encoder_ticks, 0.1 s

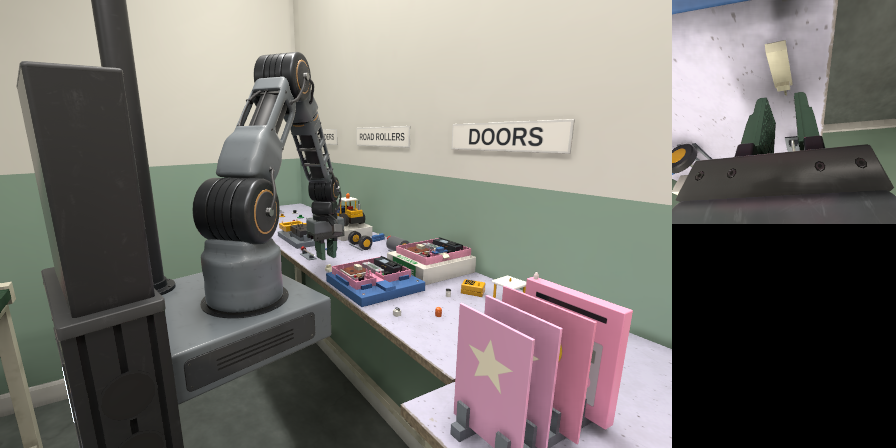R joints -31 33 114 0 33 130, 419 212 46, 0 0 -100, -99 16 0, 24. Torso joints 491. Base. Camera -227 -613 385, 62 75 -23, 77 -64 -2
1700,2428,3340,2046,2422,3529,24,491,0,0,2048

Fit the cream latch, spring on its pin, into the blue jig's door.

1698,2445,3339,2046,2407,3526,24,491,0,0,2048
